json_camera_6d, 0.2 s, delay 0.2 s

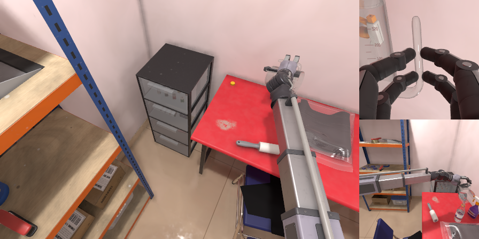R 523 -264 919, 56 -52 65, -5 -80 -60, 5, tips 18 -11 146, 18 9 146, -18 11 146, -18 -9 146. Camera 976, -4 -59 -81
{"arm": {"position": [0.523, -0.264, 0.919], "rotation": [-0.827, -0.305, 0.473, -0.049, -0.798, -0.600], "gripper": 0.005, "thumb": [0.018, -0.011, 0.146], "index": [0.018, 0.009, 0.146], "middle": [-0.018, 0.011, 0.146], "ring": [-0.018, -0.009, 0.146]}}

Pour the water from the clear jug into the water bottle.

{"arm": {"position": [0.525, -0.263, 0.915], "rotation": [-0.830, -0.319, 0.458, -0.036, -0.788, -0.614], "gripper": 0.000, "thumb": [0.018, -0.002, 0.142], "index": [0.019, -0.003, 0.141], "middle": [-0.017, -0.004, 0.139], "ring": [-0.017, 0.009, 0.137]}}
